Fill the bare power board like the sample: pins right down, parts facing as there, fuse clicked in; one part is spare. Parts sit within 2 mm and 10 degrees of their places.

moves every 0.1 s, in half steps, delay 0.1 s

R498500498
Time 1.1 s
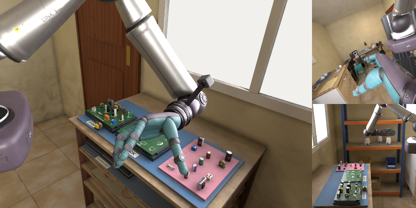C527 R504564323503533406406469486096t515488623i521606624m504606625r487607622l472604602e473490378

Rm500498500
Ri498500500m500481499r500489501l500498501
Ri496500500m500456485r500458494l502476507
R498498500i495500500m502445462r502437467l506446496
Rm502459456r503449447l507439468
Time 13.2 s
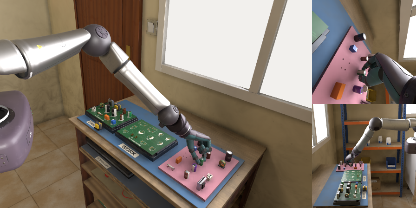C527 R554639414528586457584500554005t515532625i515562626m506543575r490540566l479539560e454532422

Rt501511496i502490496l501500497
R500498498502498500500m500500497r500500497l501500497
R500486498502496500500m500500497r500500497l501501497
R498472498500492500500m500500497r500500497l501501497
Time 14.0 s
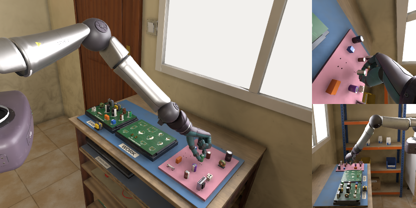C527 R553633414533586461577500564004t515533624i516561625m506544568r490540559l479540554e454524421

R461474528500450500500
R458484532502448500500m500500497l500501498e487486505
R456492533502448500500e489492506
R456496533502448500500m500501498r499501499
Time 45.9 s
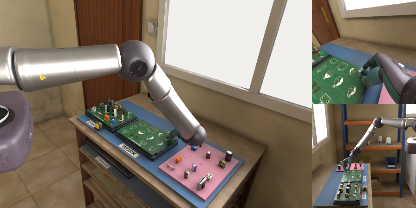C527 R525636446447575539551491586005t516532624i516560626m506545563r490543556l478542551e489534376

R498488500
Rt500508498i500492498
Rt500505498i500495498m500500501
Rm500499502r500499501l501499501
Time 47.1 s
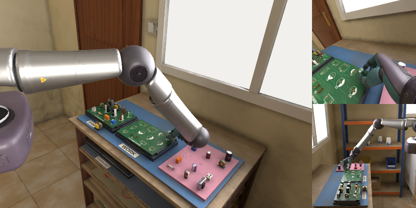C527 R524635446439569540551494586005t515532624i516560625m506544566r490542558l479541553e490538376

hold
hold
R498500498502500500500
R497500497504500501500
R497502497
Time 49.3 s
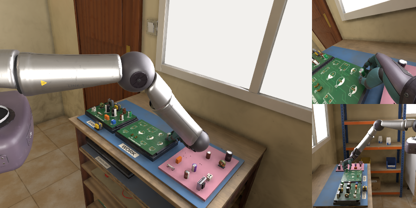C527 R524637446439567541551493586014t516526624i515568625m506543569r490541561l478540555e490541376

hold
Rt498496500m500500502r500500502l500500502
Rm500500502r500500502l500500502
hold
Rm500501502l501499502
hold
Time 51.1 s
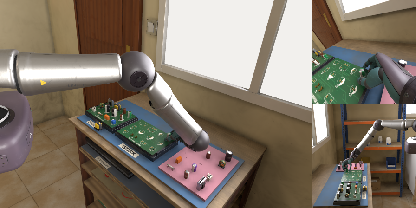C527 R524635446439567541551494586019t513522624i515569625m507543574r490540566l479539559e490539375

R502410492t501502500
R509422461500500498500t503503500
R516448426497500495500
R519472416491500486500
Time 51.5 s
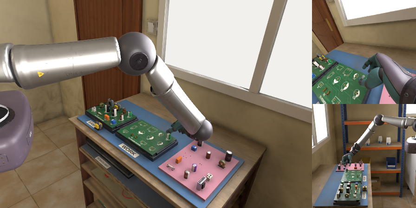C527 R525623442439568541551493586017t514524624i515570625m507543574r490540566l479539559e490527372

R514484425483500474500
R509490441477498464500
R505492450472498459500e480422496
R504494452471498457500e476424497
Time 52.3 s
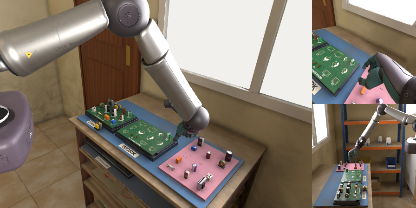C527 R530621423473594520548495587017t515524624i515570625m507543574r490540566l479539559e484504369

R504496452473500457500
R504498452473500457500
R504498454475500458500
R503498458476500460500
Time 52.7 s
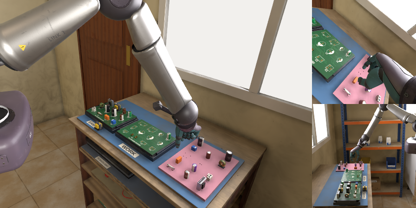C527 R532621415496600506548497588017t515524624i515570625m507543574r490540566l479539559e481497365

R502500462477498464500e498482454
R498502463479498467500e485480511
R498504461477498466500e465476586
R501502457476498460500e449480638
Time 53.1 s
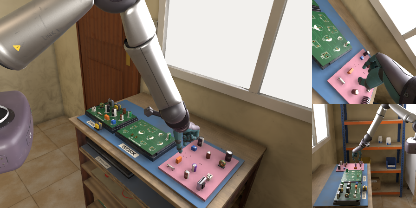C527 R533622408515599494546498589017t515524624i515570625m507543574r490540566l479539559e479493364

R506500454473500455500
R511502449475500456500
R515518442480502463500
R517540442485502474500
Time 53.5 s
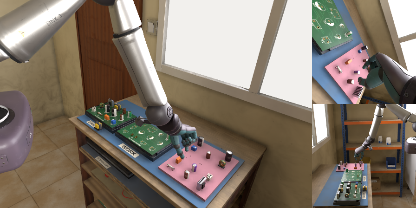C527 R535623401537591482546499589017t515524624i515570625m507543574r490540566l479539559e471494386

R512564456491500484500
R508570475
R500554490
hold
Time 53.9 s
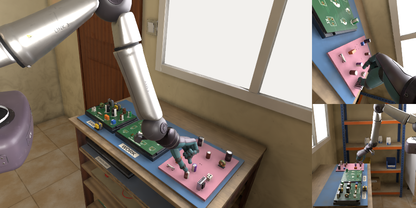C527 R537633395543588478546500589017t515524624i515570625m507543574r490540566l479539559e474504392

hold
hold
R500514498
R500528498500502502500
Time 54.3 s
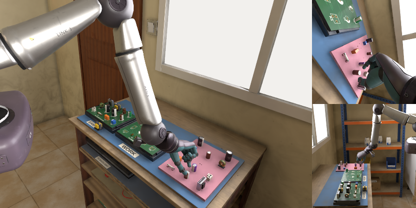C527 R537634395543588478546500589017t515524624i515570625m507543574r490540566l479539559e475506392

R500534498
R498530498
hold
hold
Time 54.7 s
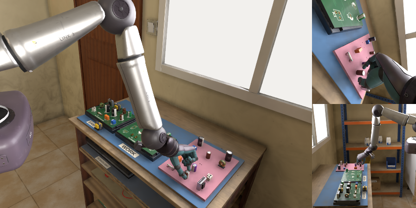C527 R537639395542588477547500588017t515524624i515570625m507543574r490540566l479539559e476510393

hold
hold
Rt500504500i499497500
hold
Ri500496500
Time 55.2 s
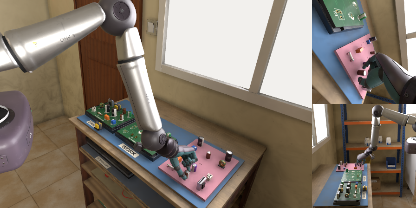C527 R537639395542588477547500588013t515527624i515568625m507543574r490540566l479539559e476510393

Rt500503500i500496500
Rt500503500i500496500
Rt500503500i500496500
Rt500503500i500496500
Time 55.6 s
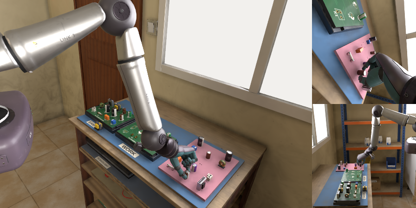C527 R537639395542588477547500588008t515530624i515563625m507543574r490540566l479539559e476510393

Rt500503500i501496500
Rt500504500i501495500
Rt500502499i500497499
Rt501506498i501493498m500500498r500501498l500500499
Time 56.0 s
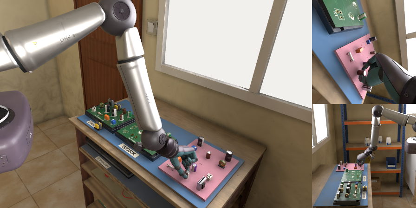C527 R537639395542588477547500588005t515532624i516561626m507543574r490540566l479539559e476510393

Rt501511496i501490496m500500497r500500497l500500497
R498492498m500500497
R498478500t501511497i502489497m500500497r500500497
R495460505m500500497r500500497l501501498
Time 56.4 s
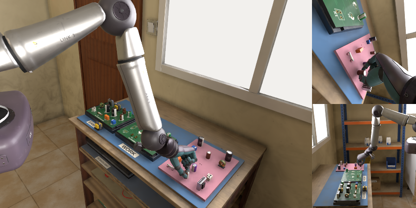C527 R537639395542588477547500588004t515533624i516560625m507543571r491540563l479539556e476509393

R490440516m500500497l501501498
R475436540m500500497r500500497l500501498
R457444573
R439464601m500500497r500501497l500500498
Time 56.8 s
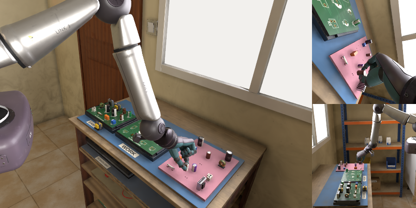C527 R534630400542588478547500588004t515533624i516560626m507543567r491540559l479541554e471501395

R429480619
R423492624m500500497l500501498
R423496626m500501498r499501499
R426498621
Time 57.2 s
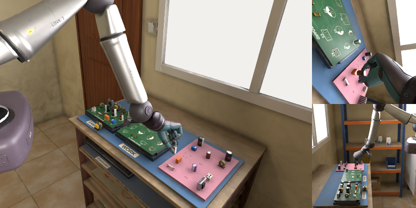C527 R522627419542588477547500588004t515533624i516560626m507544564r490541557l478541552e457499408

R432500614
R443508592m500501499r500501499l500500499
R460522563
R478526534
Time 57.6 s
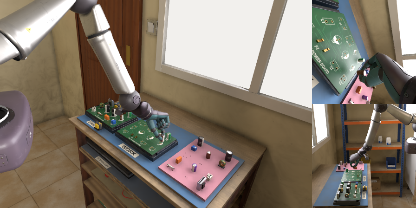C527 R513629436542588477547500588005t515533624i516560626m507545563r490542556l478542551e445501418

R489522514
hold
R498502500
hold
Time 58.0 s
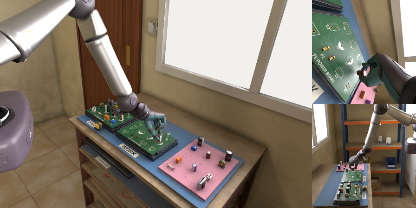C527 R512631438542588477547500588005t515533624i516560626m507545563r490542556l478542551e443504420

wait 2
R503502497502500498500
R505504495
R508506493
R509506496502500498500
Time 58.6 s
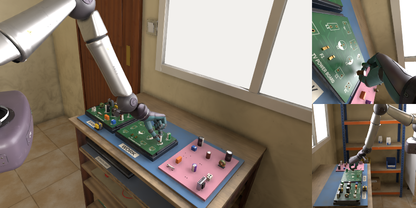C527 R512632438543588478547499588005t515533624i516560626m507545563r490542556l478542551e444505420

R507504497
R507504497
R502504498
R498506498
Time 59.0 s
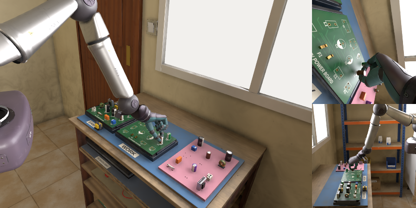C527 R514633438543588479547499588005t515533624i516560626m507545563r490542556l478542551e445506420

hold
hold
Rt502510497r500501500
hold
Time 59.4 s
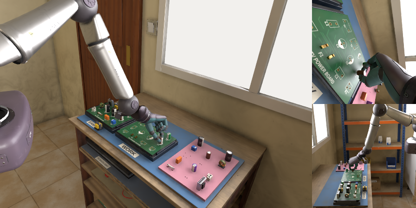C527 R513634438543588479547499588005t515533624i516560626m507545563r490542556l478542551e445507421

hold
R498502498
R498504498
R498506498
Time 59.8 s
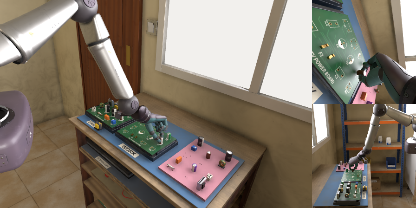C527 R513634438543588479547499588005t516533624i516560626m507545563r490543556l478542551e445507421

R498506498
hold
hold
hold
Rt501505499i501495498
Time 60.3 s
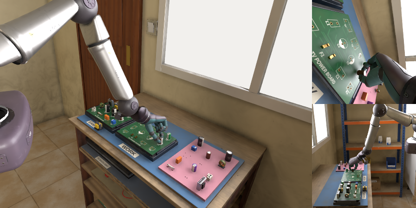C527 R513635438543588479547498588006t515532624i516560625m507545563r490543556l478542551e445508421

Rt501500500i501500500
Rt500498500i500502500
Rt500496500i499504500
Rt500492500i499509500m500500502r500499502l500499501
Rm500497504r500497503l501497503
Rt500497500i500505500m500499506r500498506l501498505
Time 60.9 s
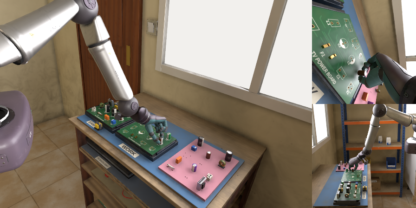C527 R513635438543588479547499588015t515526624i515567626m507545564r490542557l478541551e445508421

Ri500501500m499500506
R498488498m499500506r500500503l500500502
R498470498m500500505r500500502l500500502
R500444498m500499503r500500502
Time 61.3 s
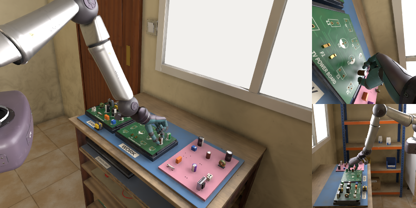C527 R513635438543588479547499588017t516525624i516570626m506543571r490540562l478539556e445507421

R505424497m500500502r500500502
R527424490500506500500r500500502l500500502
R564444481498516500500r500500502
R599468471498526500500
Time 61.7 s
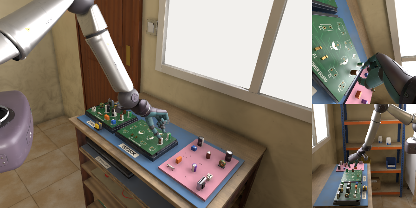C527 R515624437543588478548499588017t516525624i516570626m506543574r490540565l478539558e444498417

R620486465498534498500l501500501
R629494463498536498500
R631496463497538497500
R633498466497538497500
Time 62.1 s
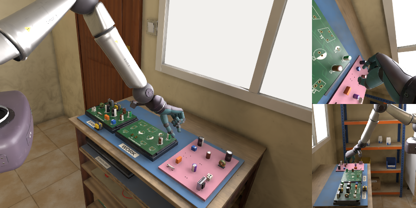C527 R534622432539587470563499578017t516525624i516570626m506543574r490540566l479539559e449504417

R633498466497540497500
R626510466498538498500
R614530468498538498500
R585554476498530498500
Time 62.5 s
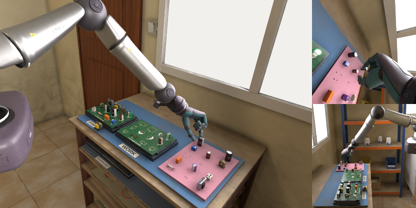C527 R554622426532586461578500563017t516525624i516570626m506543574r490540566l479539559e454519420

R550572486
R520566494
R505544497
hold
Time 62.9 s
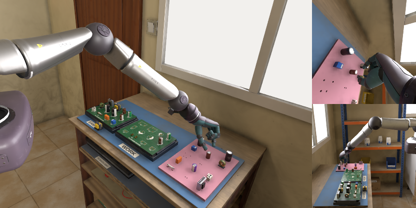C527 R563632424528586457584500554017t516525624i516570626m506543574r490540566l479539559e456534421

hold
hold
hold
R499514496500502500500
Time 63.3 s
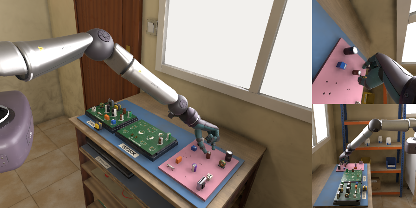C527 R563634424528586457584500554017t516525624i516570626m506543574r490540566l479539559e456535421

R499528494
R499534496
R499528496
R499518496
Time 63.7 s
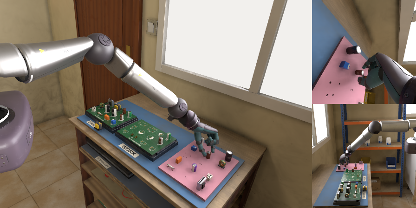C527 R563639424528586456585500553017t516525624i516570626m506543574r490540566l479539559e456540421

hold
hold
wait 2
Rt499504501i499494500
hold
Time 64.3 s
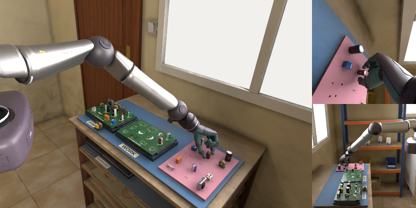C527 R563640424528586456585500553017t516525624i515570626m506543574r490540566l479539559e456541421

Rt500504500i500494500
Rt500506500i501493500
Rt500506500i501493500
Rt500505500i501493500
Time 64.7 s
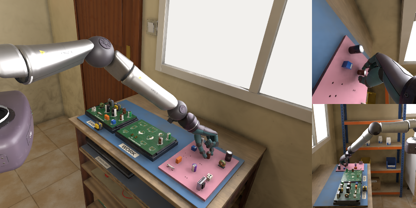C527 R563640424528586456585500553007t515531625i515562626m506543574r490540566l479539559e456541421

Rt500503499i500496499
R498498498t501507497i501492497m500500499r500500499l500500499
Rt501511496i502488495m500500497r500500497l500500497
Rt501512496i502488495
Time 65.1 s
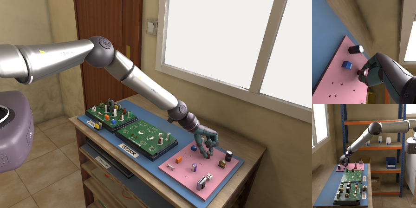C527 R563640424528586456585500553005t515532624i515560626m506543573r490540565l479539559e456541421

R498490498i502488496m500500497r500500497l501500497
R498478498m500500497r500500497l501501498
R498458500500498500500m500500497l501501498
R496438501500494500500m500500497r500500497l500500498
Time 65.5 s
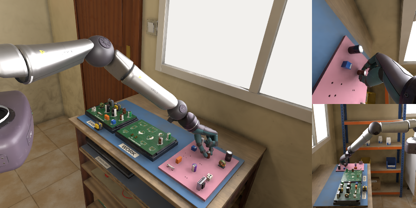C527 R563638424528586456585500553004t515532624i516560626m506544570r490540561l479540555e456538421

R489428502500486500500
R480428506500472500500m500500497r500500497l500500498
R467438511500460500500
R455448519500452500500
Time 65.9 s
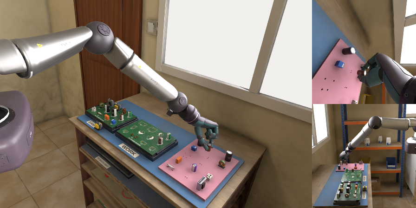C527 R561628424532585459579500561004t515532624i516560626m506544566r491540558l479540553e458522418

R445460525500448500500m500500497r499501499l500501499
R440470530502448500500
R437480533502448502500
R435486533502448502500m500501499r500501499l500501499
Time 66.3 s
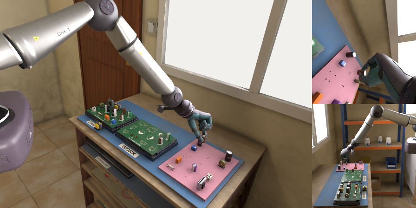C527 R553622429542585469560500580004t515532624i516560626m506544563r490541557l479541552e464506406

R435492533502448500500
R436496531502448500500
R436498531502448500500r500502499
R436498531500448502500
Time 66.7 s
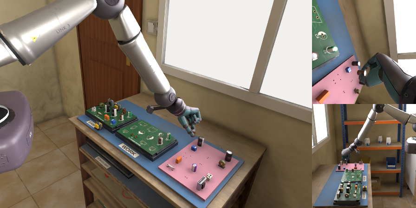C527 R544621435549585482535500594005t515532624i516560626m507545563r490542556l478542551e470500394

R436500531500448502500
R436500529500448502500
R436500529502448502500
R436500529502448500500
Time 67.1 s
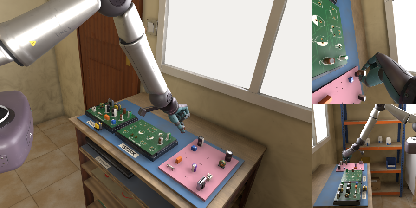C527 R534620441552585496507501600005t515532624i516560626m507545563r490543556l478542551e477499382

R436502529502448500500e548530412
R436502529502450502500
R443502528502452502500e552556397
R452502522500458500500e538548429
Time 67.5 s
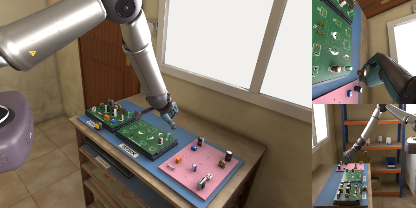C527 R523621447550586511478500598005t515532624i516560626m507545563r490543556l478542551e484503368

R461504520500462498500
R461518518500464498500
R462538516500462500500
R469552512500466502500
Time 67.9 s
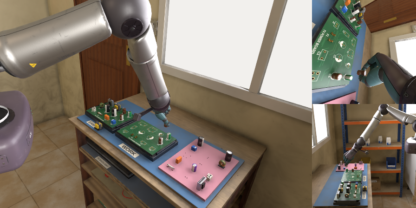C527 R517622451547585522458500591005t515532624i516560626m507545563r490543556l478542551e486507367

R480558506
R490548500
R494530499
hold
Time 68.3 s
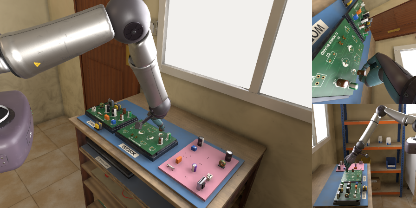C527 R514631453543586527447500585005t515532624i516560626m507545563r490543556l478542551e486512372

hold
hold
R500502500500500498500
R502504500501500496500
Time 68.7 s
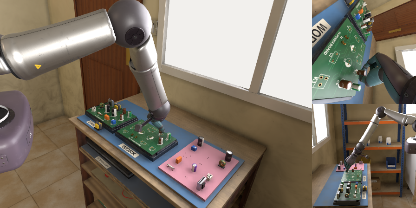C527 R513632453544586527447500585005t515532624i516560626m507545563r490543556l478542551e487513372

R502506502
R503506503501500496500
R501506504
R501504504
